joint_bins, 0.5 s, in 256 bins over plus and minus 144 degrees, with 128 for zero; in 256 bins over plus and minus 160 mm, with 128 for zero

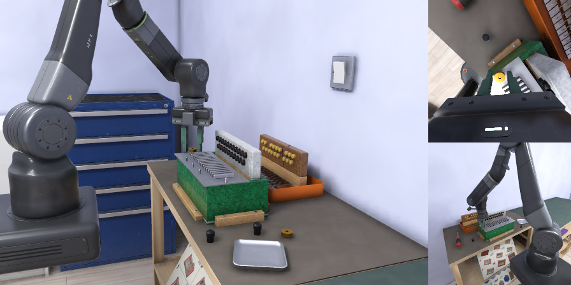R joints -30 31 100 0 49 -26, 453 155 112, 0 0 -100, 83 -55 0, 32. Torso joints 487. Base. Camera 161 -893 387, 32 92 -23, 95 -32 1

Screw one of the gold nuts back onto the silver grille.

128 128 128 128 128 73 75 128 128 128 128
